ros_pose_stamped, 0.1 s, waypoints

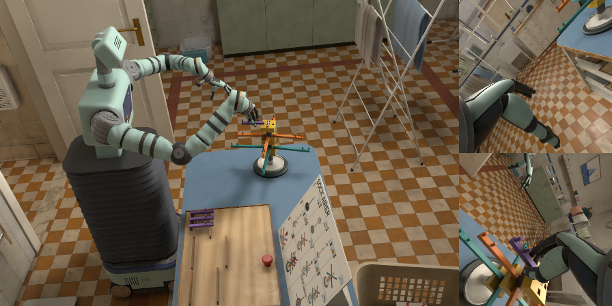R 650 -135 240, 29 -2 -96, 27 96 6, 16, tips 13 24 104, 20 52 105, 5 53 105. L 506 242 150, 0 0 -100, -100 0 0, 81, tips 13 10 103, 18 -89 104, 3 -90 105. Base. Camera 599 -1637 1256, -4 79 -61, 99 -3 -10
right_pose: {position: {x: 0.6501, y: -0.1348, z: 0.2397}, orientation: {x: 0.141, y: 0.979, z: 0.010, w: 0.147}}
right_gripper: {position: 0.0158}
right_thumb: {thumb_x: 0.0127, thumb_y: 0.0240, thumb_z: 0.1041}
right_index: {index_x: 0.0200, index_y: 0.0521, index_z: 0.1053}
right_middle: {middle_x: 0.0048, middle_y: 0.0527, middle_z: 0.1048}
left_pose: {position: {x: 0.5057, y: 0.2417, z: 0.1497}, orientation: {x: 0.707, y: -0.707, z: -0.001, w: 0.002}}
left_gripper: {position: 0.0806}
left_thumb: {thumb_x: 0.0127, thumb_y: 0.0103, thumb_z: 0.1033}
left_index: {index_x: 0.0178, index_y: -0.0890, index_z: 0.1043}
left_middle: {middle_x: 0.0035, middle_y: -0.0895, middle_z: 0.1052}
base: {forward: 0.0000, left: 0.0000, turn_left: 0.000}

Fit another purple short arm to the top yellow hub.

right_pose: {position: {x: 0.6495, y: -0.1347, z: 0.2428}, orientation: {x: 0.141, y: 0.979, z: 0.010, w: 0.147}}
right_gripper: {position: 0.0187}
right_thumb: {thumb_x: 0.0128, thumb_y: 0.0242, thumb_z: 0.1041}
right_index: {index_x: 0.0200, index_y: 0.0552, index_z: 0.1053}
right_middle: {middle_x: 0.0047, middle_y: 0.0539, middle_z: 0.1048}
left_pose: {position: {x: 0.5056, y: 0.2416, z: 0.1498}, orientation: {x: 0.707, y: -0.707, z: 0.000, w: 0.002}}
base: {forward: 0.0000, left: 0.0000, turn_left: -0.001}
